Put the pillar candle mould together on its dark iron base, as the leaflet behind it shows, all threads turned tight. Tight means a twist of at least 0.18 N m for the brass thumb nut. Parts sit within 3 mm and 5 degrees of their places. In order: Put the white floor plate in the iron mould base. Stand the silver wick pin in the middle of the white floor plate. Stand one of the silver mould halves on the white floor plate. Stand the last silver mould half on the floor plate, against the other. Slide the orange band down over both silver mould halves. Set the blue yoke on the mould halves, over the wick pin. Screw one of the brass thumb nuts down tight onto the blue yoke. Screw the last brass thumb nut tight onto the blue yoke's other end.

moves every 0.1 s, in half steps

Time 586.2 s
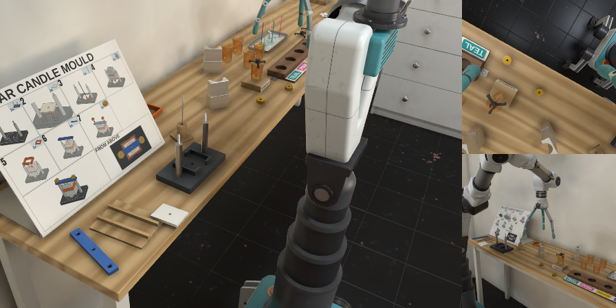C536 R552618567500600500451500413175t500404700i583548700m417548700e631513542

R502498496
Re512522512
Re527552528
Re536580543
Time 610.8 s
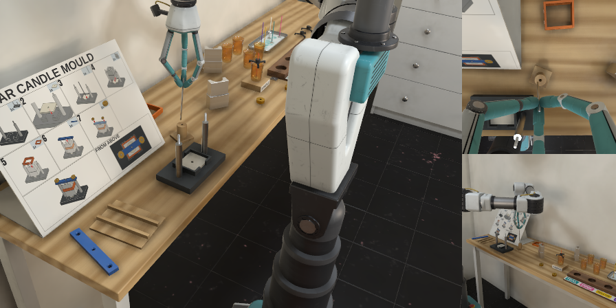C536 R480633510499600500586501551000t500493699i506504699m494503699e554576557

R520464421
R527486392e458490492
R530502375
R534512373
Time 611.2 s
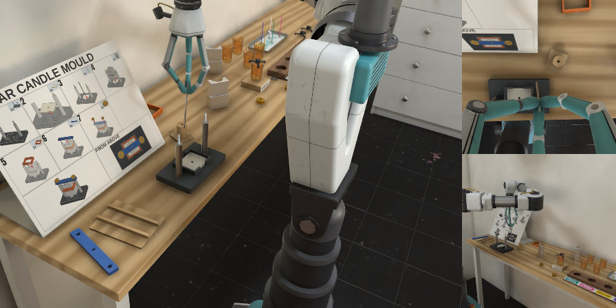C536 R484631492500600500586500550000t500493699i506504699m494503699e546574555

R532522381
R525534406
R517546433
R510548463
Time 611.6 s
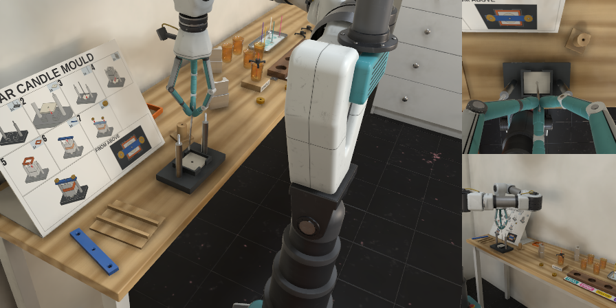C536 R488636478500600501586500550000t500493699i506504699m494503699e535576551

R505540485
R502524495
hold
hold
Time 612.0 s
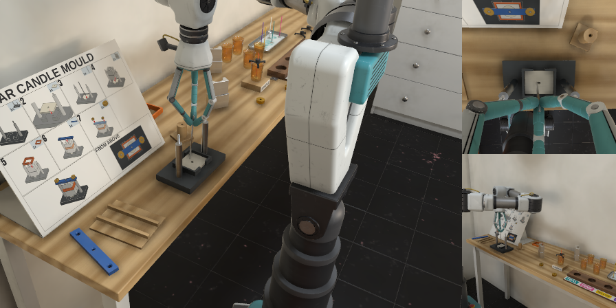C536 R488641476500600500586500550000t500493699i506504699m494503699e534579550

hold
R503500499
R505502498
R509504500
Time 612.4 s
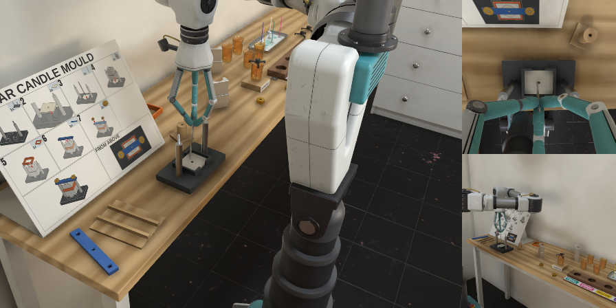C536 R489642476500600500586500550000t500493699i506504699m494503699e535579551

R510506498
R507510499
R503512497
R499516497502500496500
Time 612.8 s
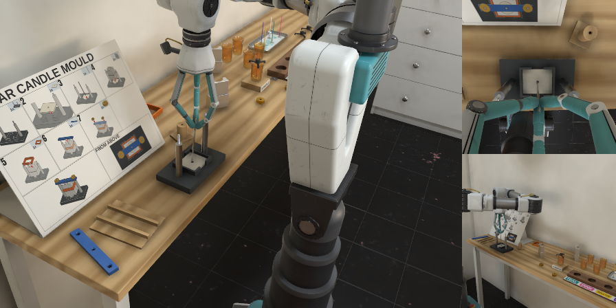C536 R490644477500600500586500550000t500493699i506504699m494503699e536580551

R495516496502500495500
R491518496501500492500
R489518495501500492500
R494516495502500496500
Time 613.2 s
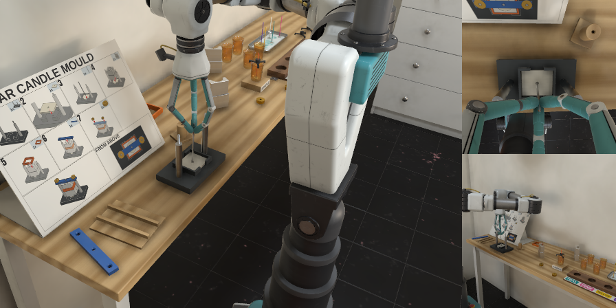C536 R489647477504600501586496550000t500493699i506504699m494503699e533582550

R501512494504500502500
R506506492504500506500
R510502492504500506500
R507498494502500505500
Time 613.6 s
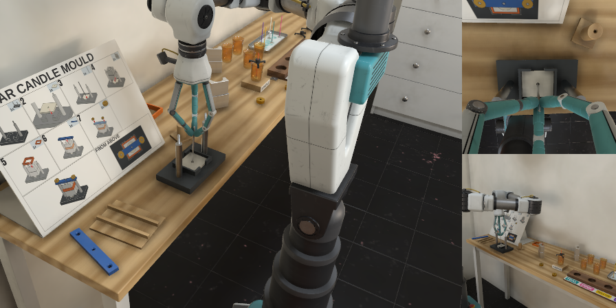C536 R489648476502600503586497550000t500493699i506504699m494503699e532583549

hold
hold
hold
Rt500500501i500499500m501500500
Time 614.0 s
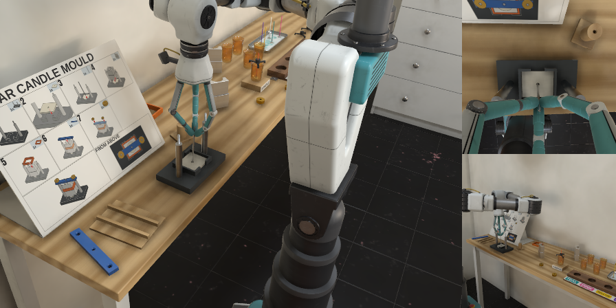C536 R489648476501600503586497550001t500493699i506504699m494503699e533582550

R502494496t500500501i500499500m501500500
R502484496t500500499i500501500m499500500
R501468498t500499499i501501500m499500500
R502448505t500498499m498501499
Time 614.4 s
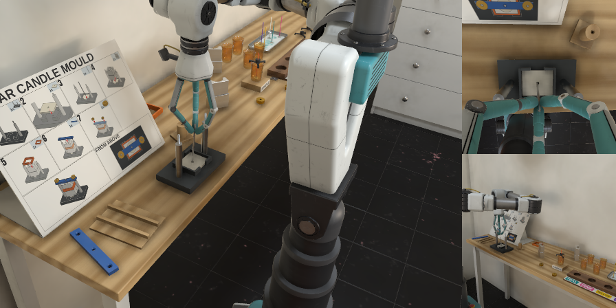C536 R489645476501600503586497550003t500492699i507504700m493504700e532582550

R503434519500498500500t500497500i502501500m498501500
R506442549500492500500t500494500i506503500m494504500e555466523
R512464580500486500500t500489501i510506500m490506500
R516488610500482500500t500485501i513508500m487508500
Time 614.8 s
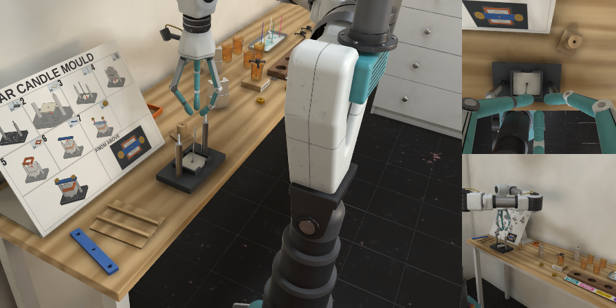C536 R490637483501600503585497553017t500485699i513507700m487507700e539576553

R519506627498480499500t500483501i515509500m486509500
R519516636498480499500t500483500i515509500m485509500
R519520638500478500500t500483500i515509500m485509500
R520522639500478500500t500483500i515508500m485509500
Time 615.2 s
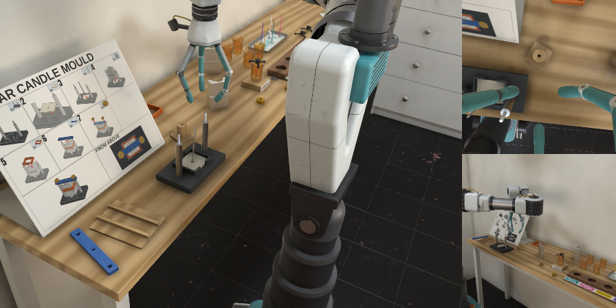C536 R493640508501600502577498564067t500459700i534520700m466520700e562578558

R518522640500478500500i511506500m489506500
R518520640499478502500
R518520640499478502500e594494496
R520520639501478503500
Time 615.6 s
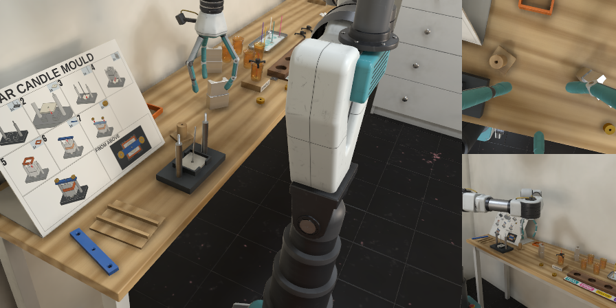C536 R496644533501600500568500574085t500451700i542524700m458524700e579578558

R519520638502478501500
R519520634502478501500
R517518626500478500500
R515514601500484500500
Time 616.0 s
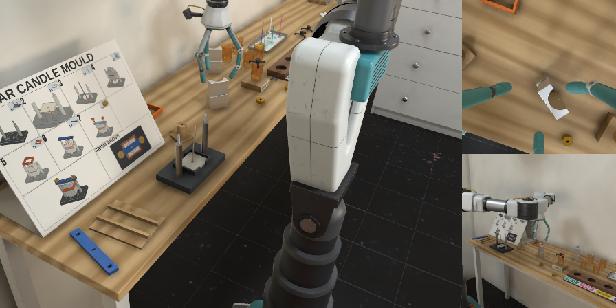C536 R499647553500600500559500581085t500451700i542524700m458524700e588578557

R512508571502488501500
R505504537
R502500514502496501500
hold
